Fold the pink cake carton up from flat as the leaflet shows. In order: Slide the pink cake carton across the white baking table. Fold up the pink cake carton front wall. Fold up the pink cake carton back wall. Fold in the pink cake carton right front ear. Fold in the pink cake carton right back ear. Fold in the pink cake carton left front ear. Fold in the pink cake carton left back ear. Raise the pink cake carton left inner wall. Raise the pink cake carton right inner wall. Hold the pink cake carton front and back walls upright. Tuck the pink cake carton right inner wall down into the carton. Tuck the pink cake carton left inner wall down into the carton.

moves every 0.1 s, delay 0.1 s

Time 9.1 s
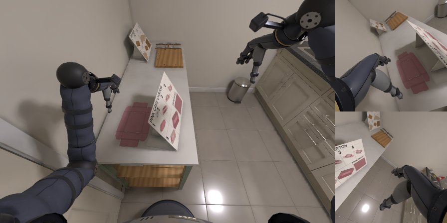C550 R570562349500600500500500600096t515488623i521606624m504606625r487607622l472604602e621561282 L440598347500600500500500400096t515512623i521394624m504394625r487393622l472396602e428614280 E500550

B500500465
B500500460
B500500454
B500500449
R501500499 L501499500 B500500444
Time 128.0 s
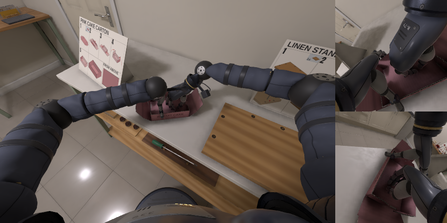C553 R510622348501600501401501487007t515538622i521559624m504561624r488564621l472566609e596557309 L491618349501600496514496401096t515536606i520370607m504370608r487369604l469375584e416575302 E496553

hold
L500501500501500500500i501506504m500503502r501502503l501502503
Rt500499501i500501501m500501501r500501500l500501500 L499501499i501514510m500511509r501511509l503509510
Rt500494501i500504501m500503501 L499500497501500501500i500503502m500512510r500512510l502510511
Rt500491501i500506501m500504501r500502500l500502500 L500499495501500501500m500512509r500513509l501511510
Rt500492501i500506501 L501498495t500495504i500503501m500498498r500504503l500502502
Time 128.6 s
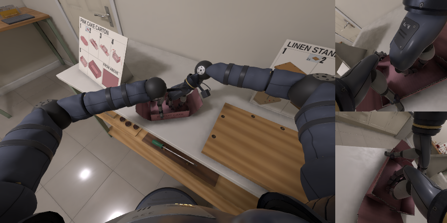C553 R510622348501600501401501487009t515536623i521559624m504562625r488564621l472566609e596557309 L490618348500600497514497401096t515536606i521377613m504379616r488378612l471383592e416575301 E496553

Ri500505501m500503501 L501498495i500506504m500495496
Ri500505501 L500498496501500500500t500494505i500507505m500497497r500501500l500499499
L500499498502500500500t500495504i500504503
Rm500502500 Lt499495503i500504502m500502501l500502501
L500499501t499497502m500502501l500501501
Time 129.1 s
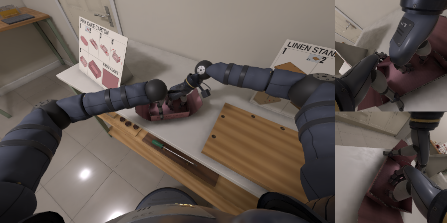C553 R510622348501600501401501487021t515529624i521565625m504565625r488566621l472568609e596557309 L491617346500600499514499401096t516531611i521381616m504379615r487383615l471386595e416575301 E496553

Ri501503501 Lt500499501i500502501r500499500l500501501
Rm500499500 L500500501
L500501501
L500501501t500499501r500501500l500501501
Ri500503501
